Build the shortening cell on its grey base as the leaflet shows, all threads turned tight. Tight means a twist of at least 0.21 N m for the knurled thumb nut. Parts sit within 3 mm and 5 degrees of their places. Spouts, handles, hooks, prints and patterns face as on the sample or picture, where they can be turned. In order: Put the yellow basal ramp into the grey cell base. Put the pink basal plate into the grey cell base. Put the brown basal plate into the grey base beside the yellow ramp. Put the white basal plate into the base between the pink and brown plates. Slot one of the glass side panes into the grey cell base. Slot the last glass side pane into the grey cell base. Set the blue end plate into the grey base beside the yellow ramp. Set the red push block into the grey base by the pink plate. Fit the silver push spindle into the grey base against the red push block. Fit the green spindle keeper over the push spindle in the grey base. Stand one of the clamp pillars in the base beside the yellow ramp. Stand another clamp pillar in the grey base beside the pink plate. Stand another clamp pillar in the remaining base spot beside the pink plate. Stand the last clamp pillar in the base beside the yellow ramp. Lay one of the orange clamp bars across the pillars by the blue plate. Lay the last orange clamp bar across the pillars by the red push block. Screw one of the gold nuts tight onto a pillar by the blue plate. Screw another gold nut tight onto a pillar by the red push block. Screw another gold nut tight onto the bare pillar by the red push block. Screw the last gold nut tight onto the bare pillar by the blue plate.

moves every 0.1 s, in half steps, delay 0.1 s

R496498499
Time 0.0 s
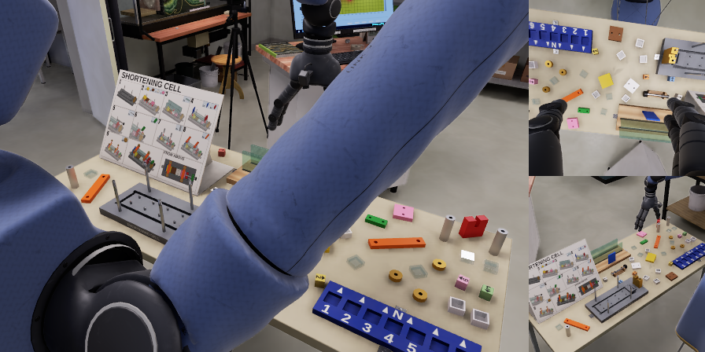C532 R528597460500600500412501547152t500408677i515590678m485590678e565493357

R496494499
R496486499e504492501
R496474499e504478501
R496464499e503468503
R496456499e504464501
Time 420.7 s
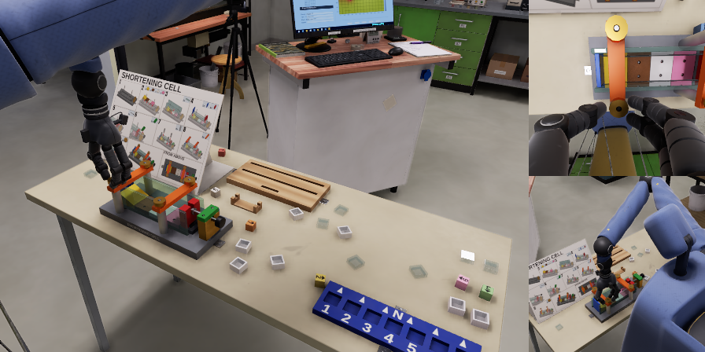C532 R398645480503600498586496448031t500472676i515526678m485526678e486509451

R499496497500412500500
R499498497500410500500
R497498497500406500500
R497498497500404500500
R499498497502406501500e506498487
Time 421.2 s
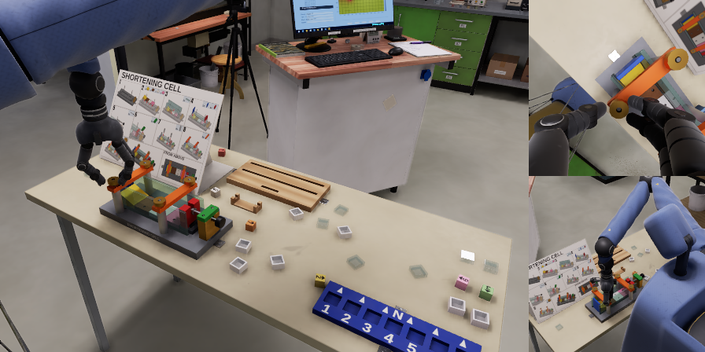C532 R398645480503600500594497533031t500472676i515526678m485526678e486509451

R499500497502412501500
R499502497500416500500
R499502497500434500500
R498500499501466498500
hold
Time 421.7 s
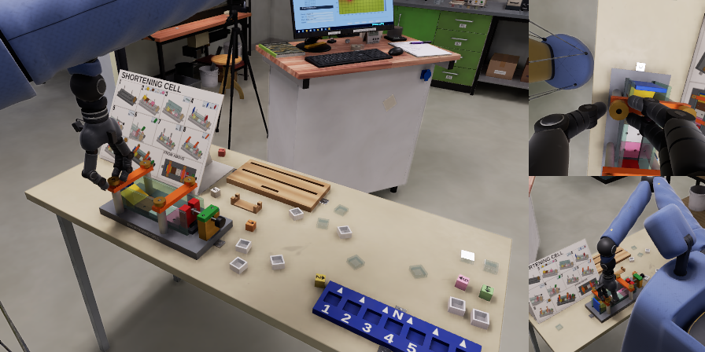C532 R399646479502600503543497590031t500472676i515526678m485526678e488509449

R496496499500500500500
hold
R498498499
Rt500504500i500495500m500496500
R498498499500502500500
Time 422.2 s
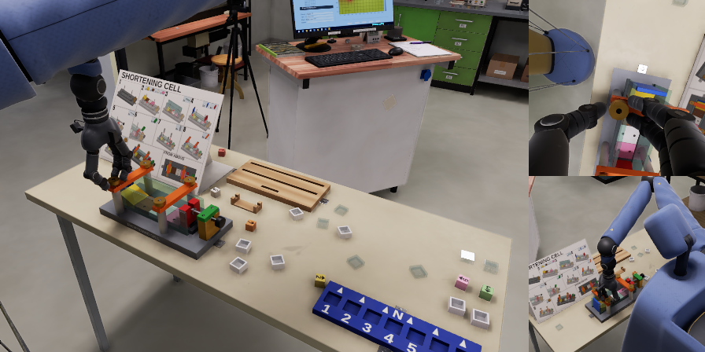C532 R399646479502600503539497592031t500472676i515526678m485526678e488509449

R496498499500504500500t500504500i500495500m500496500e501496496
R496498499500506500500t500504500i500496500m500496500e499498497
R496498499500506500500t500502499i500497499m500498499
R496498499500508500500t500506498i500494498m500496499
R496498499500520500500t500509497i500492497m500494498
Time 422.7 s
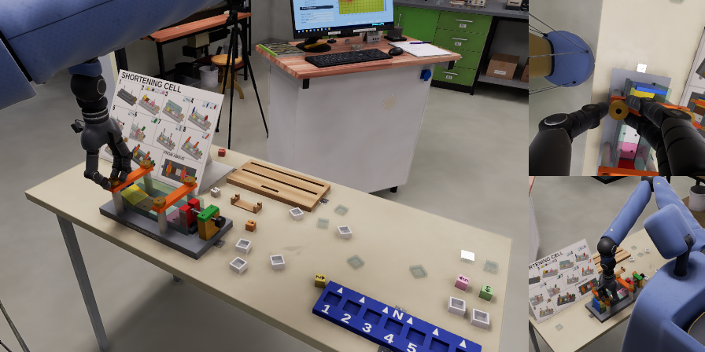C532 R399646479502600503542497591023t500476676i515522679m485522678e487508449

R496498499500540500500m500493498
R496496501500558500500t500510497i500491497m500492498
R496496501501576498500e496506507
R496498501501586498500t500511496i500489497m500491497
R496498501500592500500t500512495i500488496m500490496e502506501
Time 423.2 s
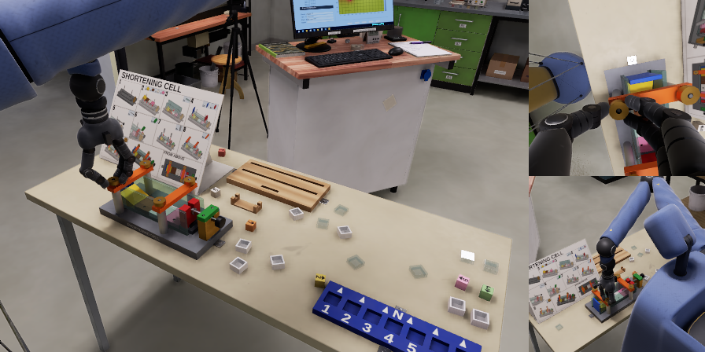C532 R399646479503600502577496564021t500478676i515521678m485522678e487510450

R497496501500594500500t500513495m500489496
R497496501500596500500
R496496501500594500500m500490497e508510494
R496496499500594500500
R496496499500594500500
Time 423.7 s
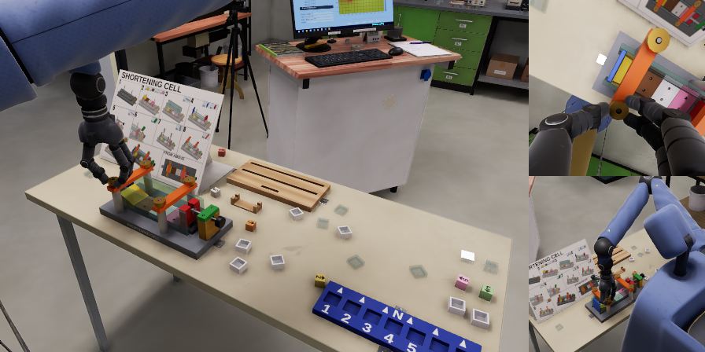C532 R398646480504600499598496480020t500478676i515521678m485521677e486512451

R498496499500596500500e512510489
R498496499500596500500
R496496499500598500500
R496496499500598500500e515516486
R496496499500600500500
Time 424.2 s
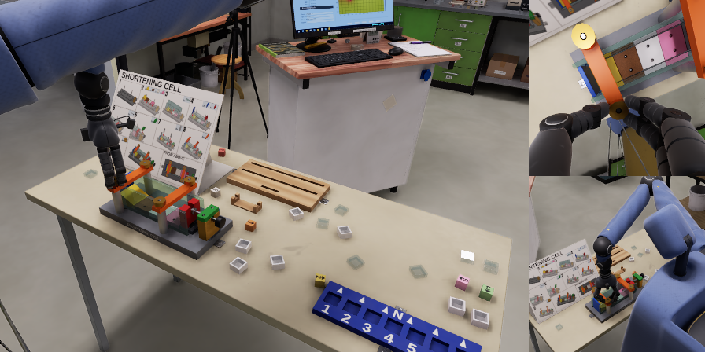C532 R399646481502600497544496410020t500478676i515521678m485521678e489515449

R496496499500598500500e516514484
R496496499500596500500
R496496499500596500500
R496496499500594500500e517514482
R497496497500594500500
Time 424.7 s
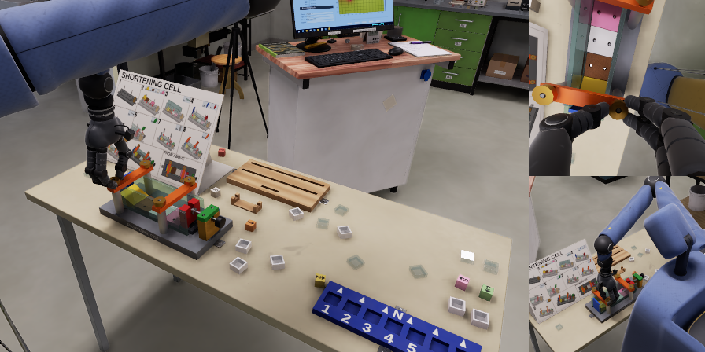C532 R400646480499600497454497411020t500478676i515521678m485521678e492519446

R496496499500596500500e514512484
R496496499500596500500
R496496499502592501500
R494496498502592501500e508510488
R494496498500592500500
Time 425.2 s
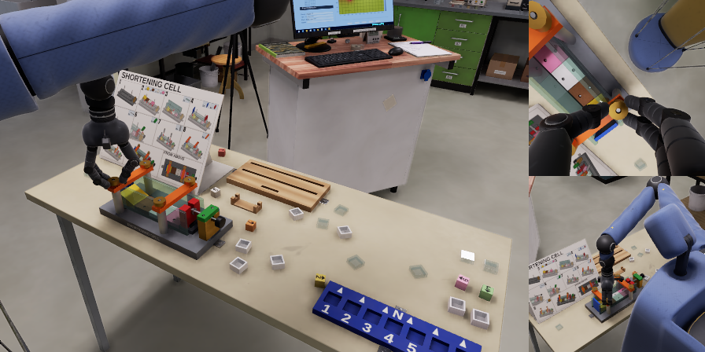C532 R400646480497600499402497481020t500478676i515521678m485520678e495522443

R494496498500590500500
R496496499500590500500e507508492
R496496499500590500500
R494496498500590500500
R494496498500592500500e503504497
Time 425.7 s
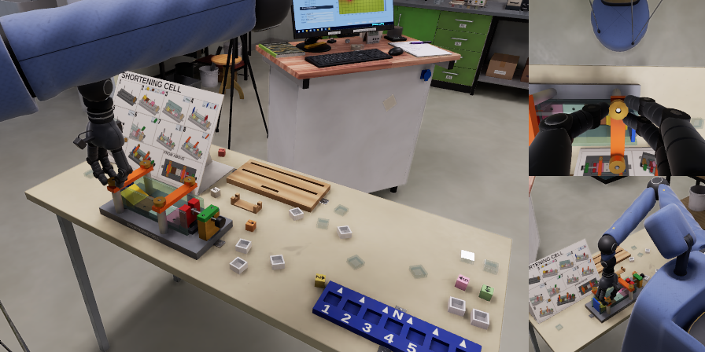C532 R400646479498600502422497562020t500478676i515520678m485520677e496524443

R496496499502590501500
R494494498501584498500
R496494499500554500500e495492502
R496496501500524500500
R496496499500512500500e499486497
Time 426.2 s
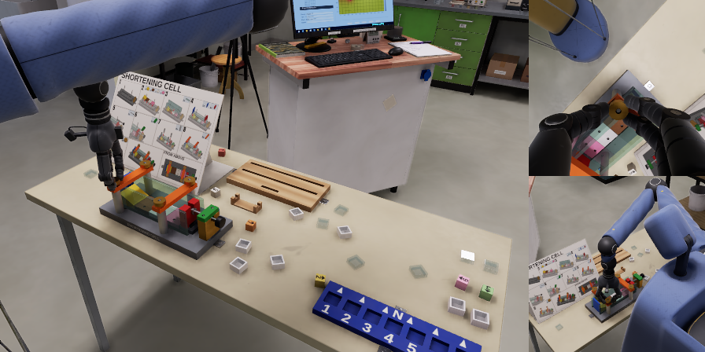C532 R399646479500600503486497599020t500478676i515520678m485520678e494524445

R498494499500510500500
R496496499500510500500
R496496499500510500500
R498496499500510500500
R496496499500512500500
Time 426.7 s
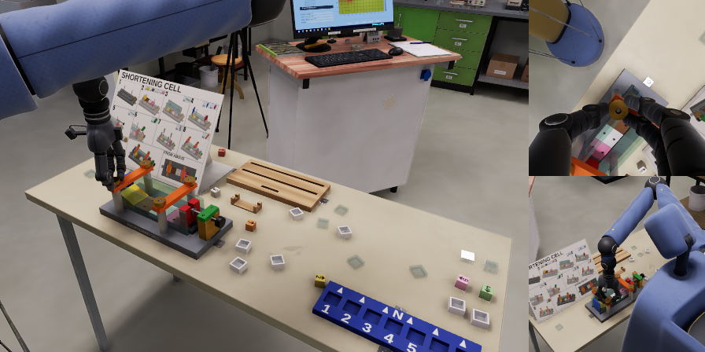C532 R399646479501600503496497600020t500478676i515520678m485520678e494522446

R496496499501512498500
R496496499501510498500
R496496499500510500500
R494496500500510500500e522556486
R494496500500510500500e530614481
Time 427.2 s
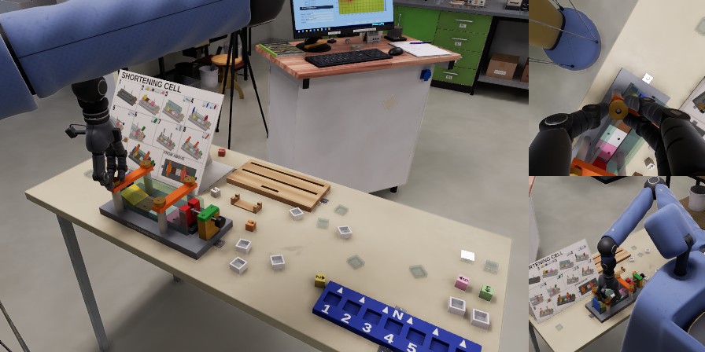C532 R399646479501600503507497600020t500478676i515520678m485520678e493522446

R498496499500510500500e529618478
R501496498i500491497e516564484
R498496499501502498500e508522494
hold
hold
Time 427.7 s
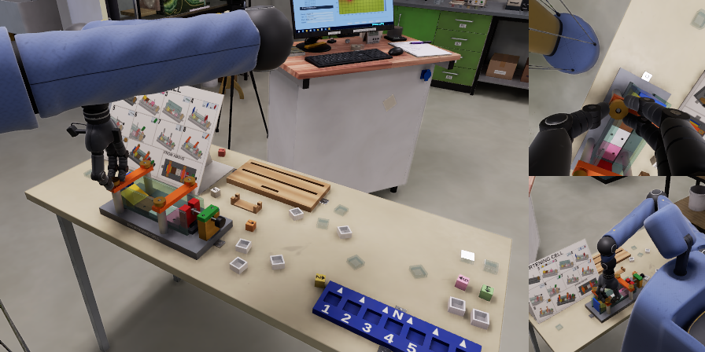C532 R399646479501600503513497599019t500478676i515520678m485520678e497542444

R498496499500498500500t500509497i500494498m500494498e507490492
R496496499500492500500t500502500i500498500m500499500e501472496
R496494499500472500500t500499500i500501500m500501500e499452496
R498492499500452500500t500497500i500502500m500502500e495434496
R498492499500432500500t500497500i500503500m500503500e504452489
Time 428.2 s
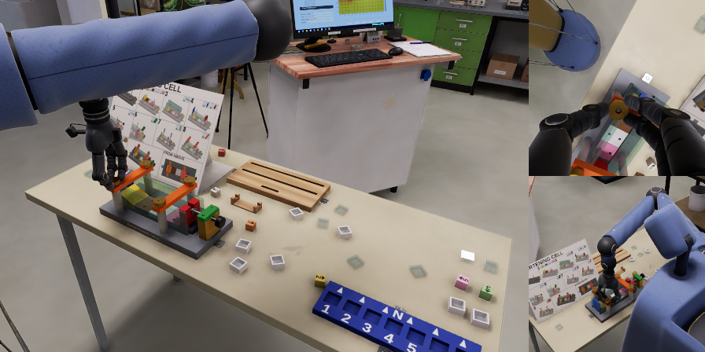C532 R399646479501600503503497600022t500477676i515521678m485521678e497536444

R500494500500416500500t500496500i500504500m500503500e510482482
R500498500500410500500m500503500
R499496502500408500500t500499500m500503500
R497498501500408500500i500502500e508496488
R497498501500406500500t500499500
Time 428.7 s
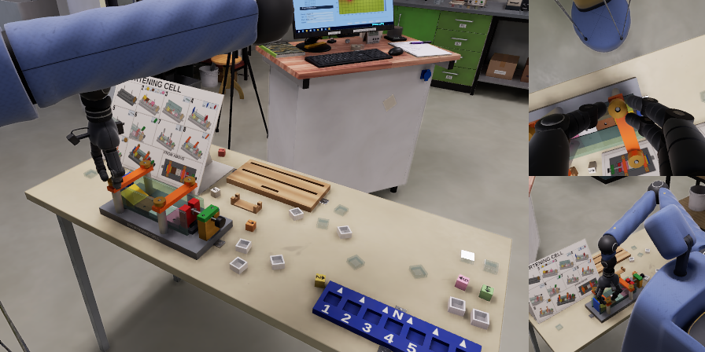C532 R399645479498600503433497574030t500472676i515525678m485525678e497530442

R497496501500408500500t500499500
R497498501500408500500i500501500e502496494
R497498501501410498500
R497498501501408498500
R496498501500406500500e500496500
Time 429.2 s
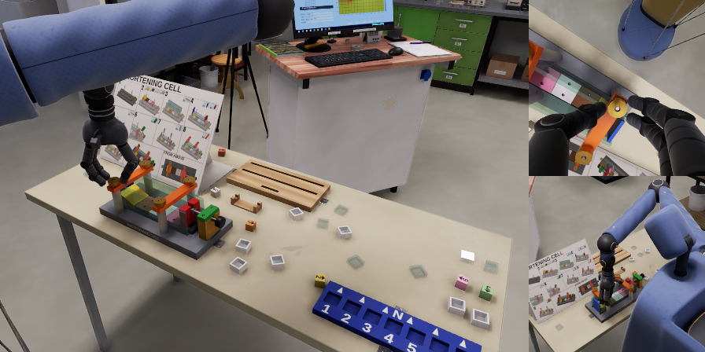C532 R400645480497600500400497495032t500472676i515527678m485527678e497527442

R496498501500408500500
R495496502500408500500e491490508
R496498501500404500500
R496498501500406500500
R496498501501406498500e493488508
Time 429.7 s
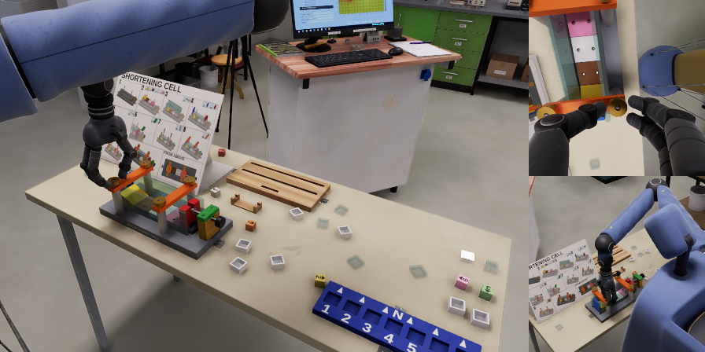C532 R399645481498600497442497419032t500472676i515527678m485527678e495525445

R494496500501404498500
R494496498500404500500e489486509
R494498498500404500500
R494498498500404500500
R495498496500404500500e495492502
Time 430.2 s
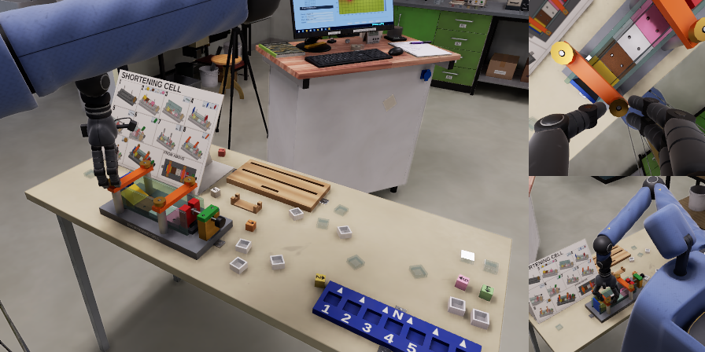C532 R398645481501600497529497404032t500472676i515527678m485527678e491521448

R497498497500404500500
R497498497500404500500
R496496499500404500500e498490499
R497498497500406500500
R497498497500404500500
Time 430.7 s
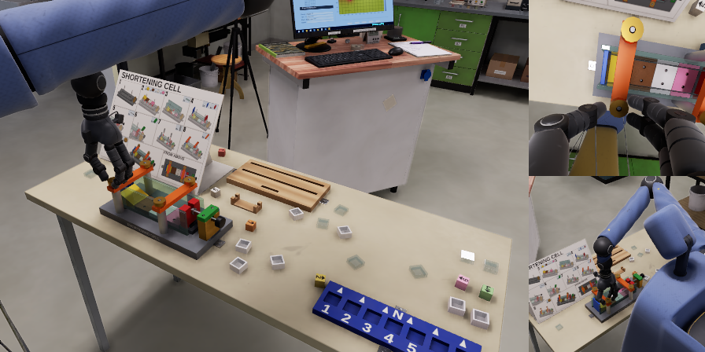C532 R398645480503600498594496465032t500472676i515527678m485527678e489518450

R498498495500404500500e504496493
R497498497500404500500
R497498497500406500500e505496491
R499498497500410500500
R501498498500412500500e511498485
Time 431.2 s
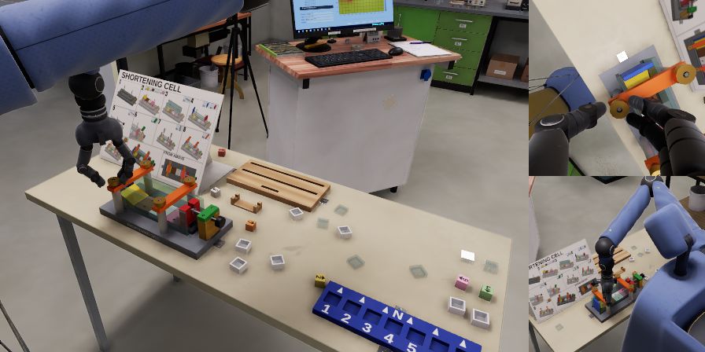C532 R398645479503600501585497553032t500472676i515527678m485527678e489516450

R499502497500418500500
R498502499500440500500
R498500499500474500500
hold
hold
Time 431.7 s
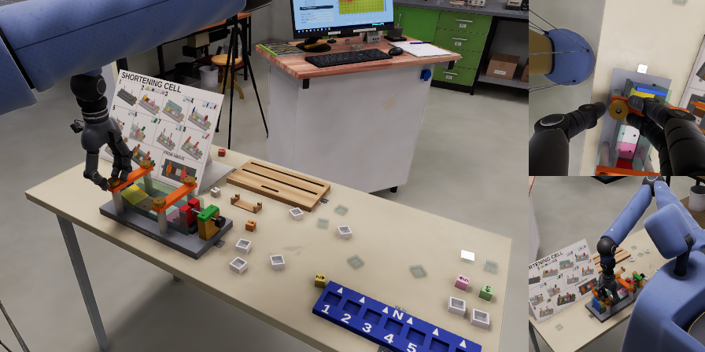C532 R399646479502600502539497592032t500472676i515527678m485527678e490516448

Rt500504500i500495500m500496500
R498498499500504500500t500505500m500495500
R498498499500506500500i500495500m500495500
R498498499500506500500t500501500i500499500m500499500
R496498499501508498500t500503499i500498499m500497499
R496498499501514498500t500506498i500495498m500495498e500500500
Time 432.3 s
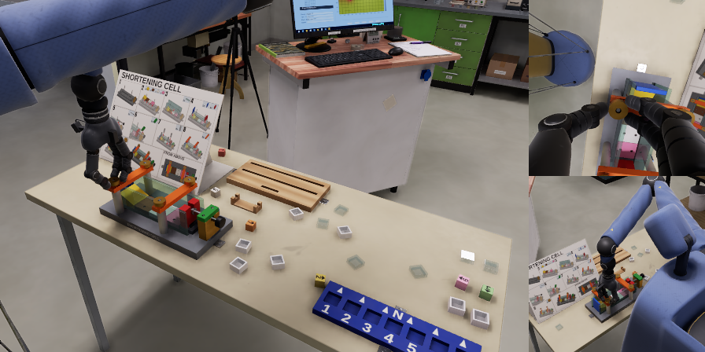C532 R399646479502600502542497591024t500476677i515522678m485523678e491516448

R496498499500532500500t500507498m500494498
R496498499500552500500t500507497i500494498m500493497e503502497
R496496501500572500500t500508497i500494498m500492497
R496496501500586500500m500493498
R496496501500592500500t500509497i500493498m500493498e502506501
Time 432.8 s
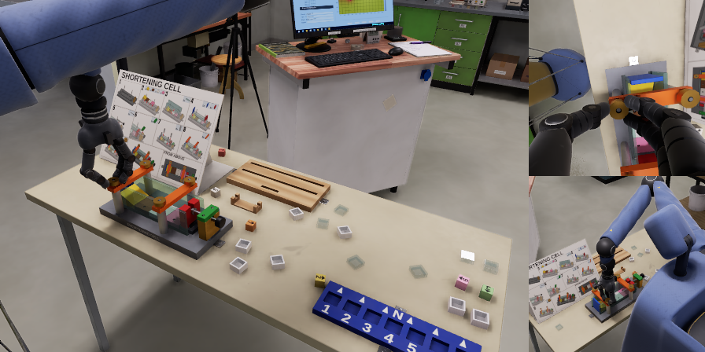C532 R399646479503600502574497568020t500478676i515520677m485521677e489516449

R496496501500592500500t500510496i500492497m500491497
R496496501501594498500
R496496501501594498500t500510496i500492497e505506498
R496496501500594500500
R497496501500596500500
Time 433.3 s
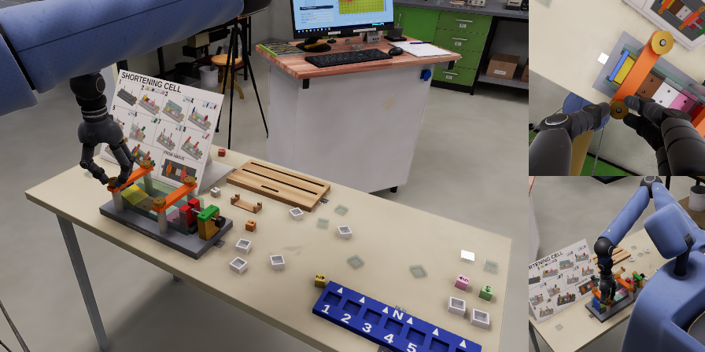C532 R398646480504600499599496486019t500479675i515520677m485521677e489518451

R498496499500596500500e510512491
R498496499500596500500
R498496499500596500500
R498496499500598500500e514510484
R498496499501598498500
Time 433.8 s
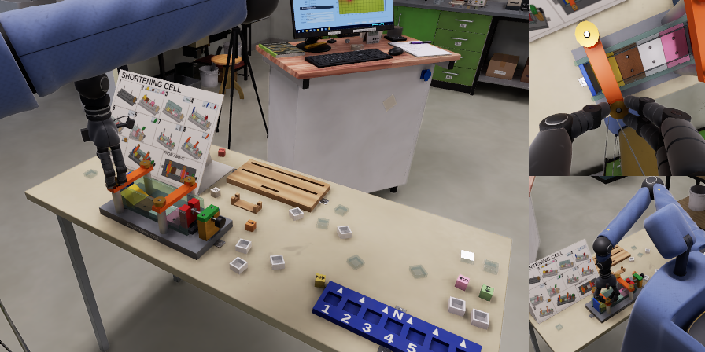C532 R399646481501600497548496412019t500479675i515520677m485521677e491522449

R496496499501600498500
R496496499500598500500
R498496499500594500500e517512482
R497496497500594500500
R496496499500596500500
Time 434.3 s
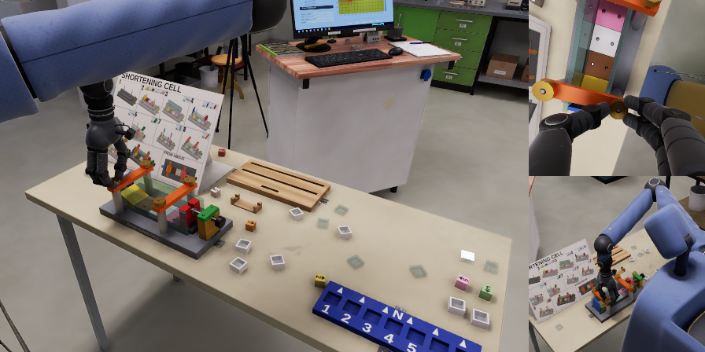C532 R399646481499600497467497406019t500478675i515520677m485520677e494525446

R496496499500596500500e517512481
R497496497500594500500
R497496497500594500500
R496496499500592500500e511508487
R496496499500592500500
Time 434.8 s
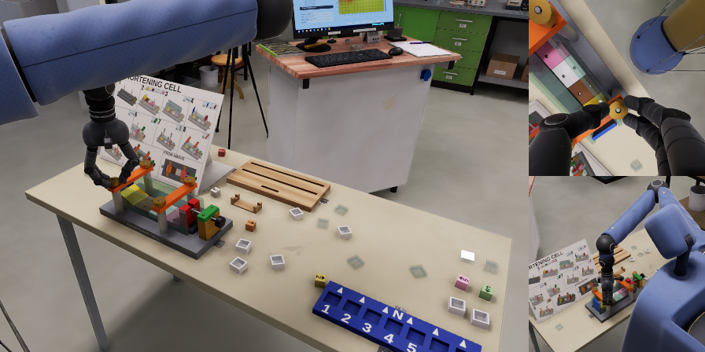C532 R400646480497600499403497476019t500478675i515519677m485520677e497528443

R494496498502592501500e498476495
R494494498502590501500e495462496
R494494498500588500500
R496496499500590500500e506504494
R496496499500592500500
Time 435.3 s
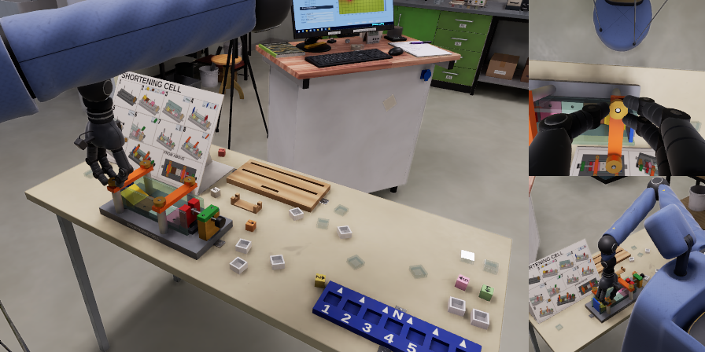C532 R400646479498600502419497558019t500478676i515519677m485520677e496524443

R494494498500592500500e503504499
R494496498500588500500
R496496499500564500500
R496494499500536500500e511522491
R496496499500522500500i500494498m500494498
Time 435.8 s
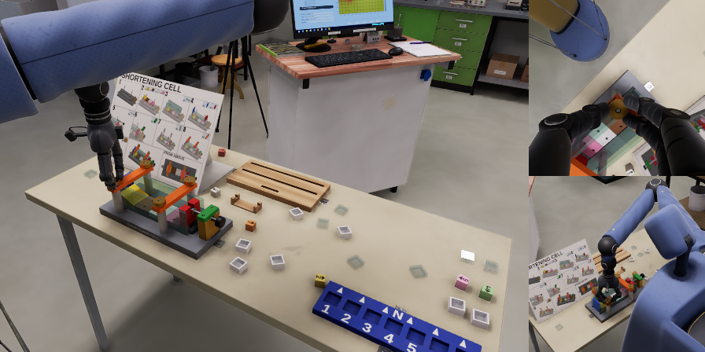C532 R399646479500600503481497598019t500478675i515519677m485520677e495525445

R496496499500518500500t500508497i500496499m500496499
R496494499501516498500m500497499
R496496499501516498500t500507498
R496496499500518500500m500496499
R496496501500518500500e517554487
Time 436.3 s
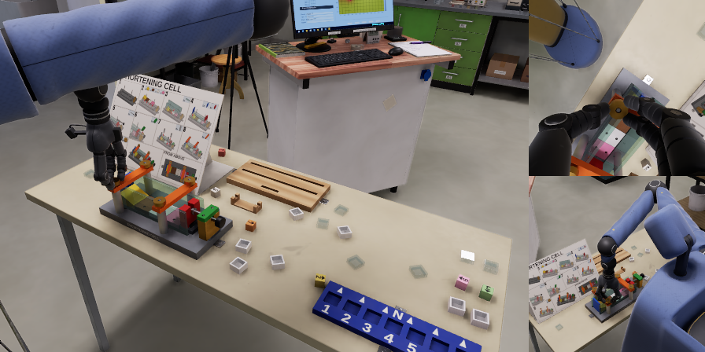C532 R399646479501600503503497600019t500478675i515520677m485521677e495528446

R498496499500516500500e521592482
Rt500510497i500493498m500493498
Rt500511496i500492498m500491498e509520492
Rt500513495i500491497m500491497
Rt500512495
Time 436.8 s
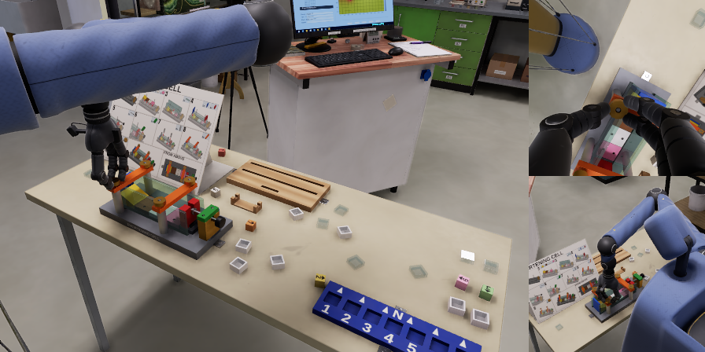C532 R399646479501600503514497599019t500478676i515519678m485520678e497540444

Rt500507497i500495498m500495498
R498496499500496500500t500501500i500499500m500499500e502488494
R496496499500488500500t500499500i500501500m500501500e499472497
R496496499500470500500t500498500i500503500m500503500e499446496
R498494499500448500500t500497500i500504500m500504500e498436493
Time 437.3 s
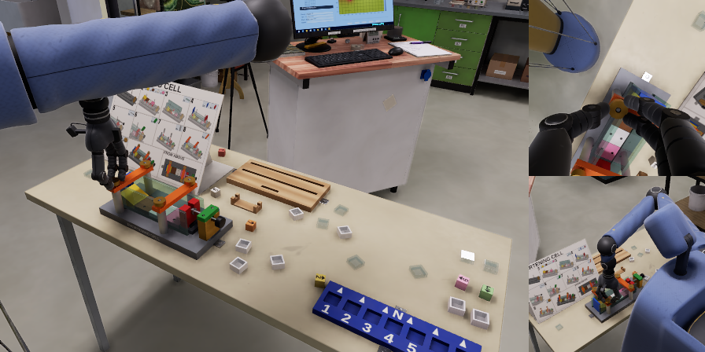C532 R399646479501600503509497600021t500477676i515520678m485521678e497537444

R498492499500426500500t500496500i500504500m500504500
R498494499500412500500e510486484
R500498500500408500500i500502500
R501496503500408500500i500502500m500501500
R499498502500408500500t500499500i500502500m500501500e509498486
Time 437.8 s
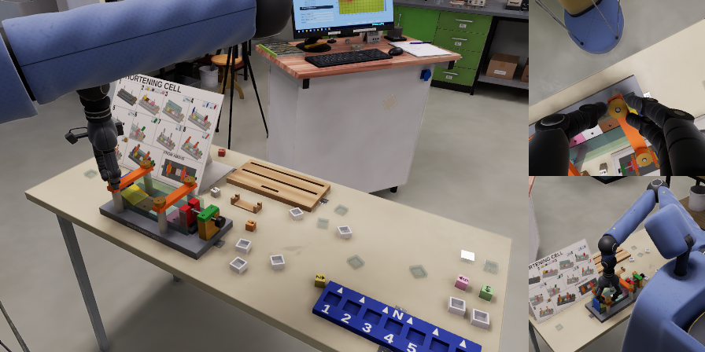C532 R399645479499600503443497582030t500473676i515525678m485526678e496527443

R497498501500408500500
R496496501500408500500
R496496501500410500500e501494496
R497498503500410500500
R497498503501406498500
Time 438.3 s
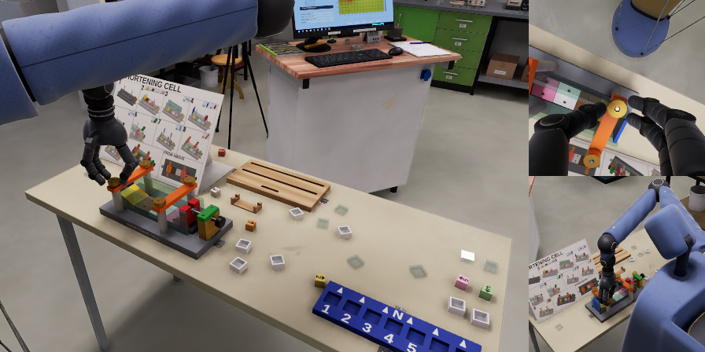C532 R399645480497600500401497510032t500472676i515527678m485527678e497526442

R496498501501408498500e496492505
R496498501500408500500
R496498501500406500500e494490504
R496498501500406500500
R496496501500404500500
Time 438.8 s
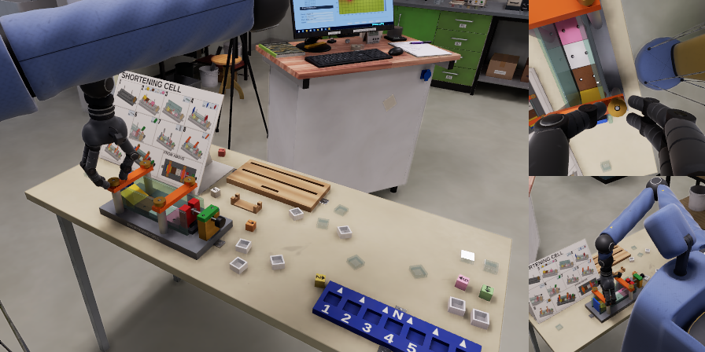C532 R399645480498600498430497428032t500472676i515527678m485527678e495523445

R494498498500404500500e491488508
R494498498500404500500
R494498500500404500500
R494496500500404500500e491488508
R494496498501404498500
